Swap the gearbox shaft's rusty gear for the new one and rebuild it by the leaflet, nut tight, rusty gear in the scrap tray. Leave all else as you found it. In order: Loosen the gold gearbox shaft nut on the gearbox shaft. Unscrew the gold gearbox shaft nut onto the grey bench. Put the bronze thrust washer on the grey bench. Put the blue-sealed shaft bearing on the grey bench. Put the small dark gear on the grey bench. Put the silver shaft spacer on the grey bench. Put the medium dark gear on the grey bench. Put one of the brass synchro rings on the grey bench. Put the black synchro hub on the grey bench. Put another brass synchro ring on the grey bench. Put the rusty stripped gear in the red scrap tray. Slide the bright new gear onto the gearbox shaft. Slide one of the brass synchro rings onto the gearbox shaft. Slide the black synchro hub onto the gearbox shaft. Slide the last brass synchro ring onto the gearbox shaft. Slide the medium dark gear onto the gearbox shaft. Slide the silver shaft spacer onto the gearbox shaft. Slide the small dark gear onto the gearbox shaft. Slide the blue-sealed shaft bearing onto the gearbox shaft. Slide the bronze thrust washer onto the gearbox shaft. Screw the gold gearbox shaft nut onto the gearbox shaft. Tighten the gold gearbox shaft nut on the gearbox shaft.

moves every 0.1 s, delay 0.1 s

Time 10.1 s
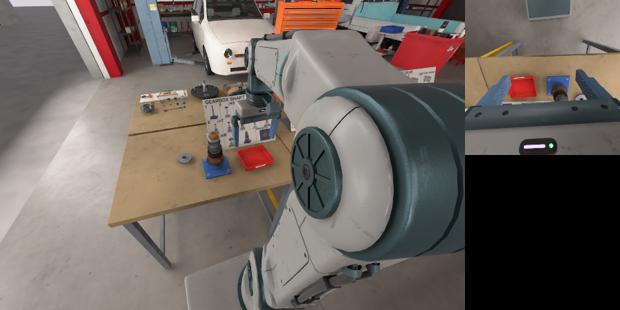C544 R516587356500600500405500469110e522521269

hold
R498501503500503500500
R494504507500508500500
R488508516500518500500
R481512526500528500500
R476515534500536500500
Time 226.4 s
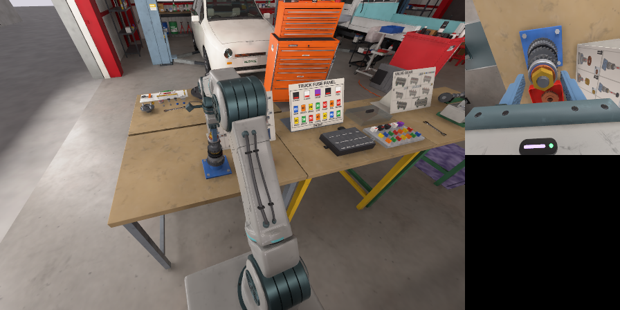C544 R478626413500600500478500598060e502544332

R499494500
R500488500
R500476500
R500465500
R500458500
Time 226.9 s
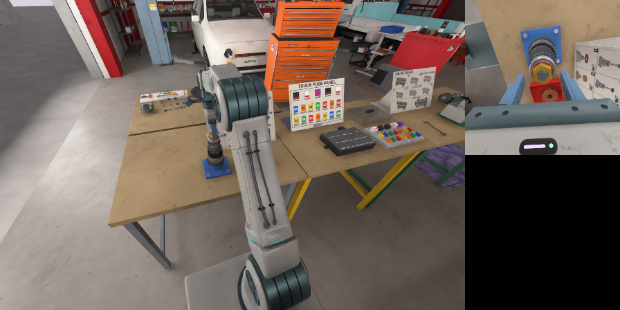C544 R477619413500600500478500598060e502543331

R500455500
R500456500
R500461500
R500473500
R500484500
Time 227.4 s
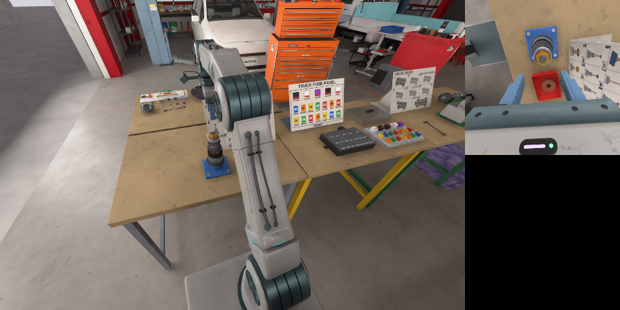C544 R477597413500600500478500598060e503541329

R500492500
hold
hold
hold
hold
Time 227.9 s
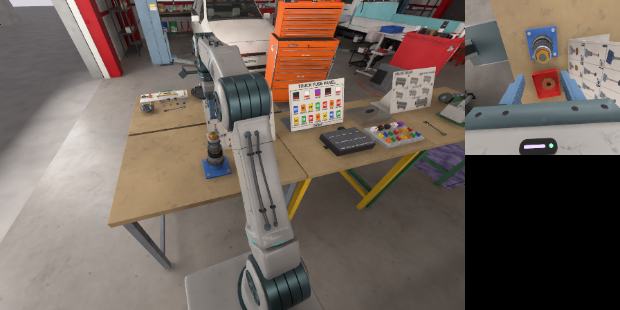C544 R477594413500600500478500598060e503541329

hold
hold
hold
hold
hold
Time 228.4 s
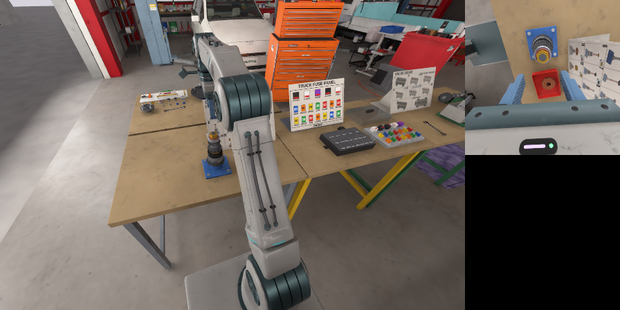C544 R477594413500600500478500598060e503541329

done
